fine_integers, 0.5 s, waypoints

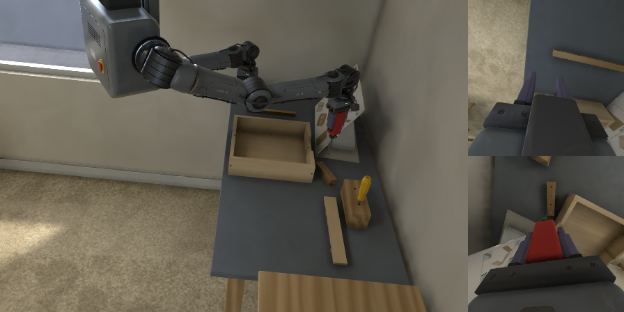R 708 -362 236, 3 3 -100, -100 0 -3, 46. L 618 144 125, 1 -1 -100, 85 -52 1, 40. Base. Camera -451 -1414 1192, 44 66 -61, 86 -50 8
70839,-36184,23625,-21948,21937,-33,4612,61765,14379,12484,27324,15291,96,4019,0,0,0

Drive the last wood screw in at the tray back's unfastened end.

69725,-35375,22697,-21993,21917,33,3625,61807,14359,12490,27378,15366,-4,4019,1,13,-1
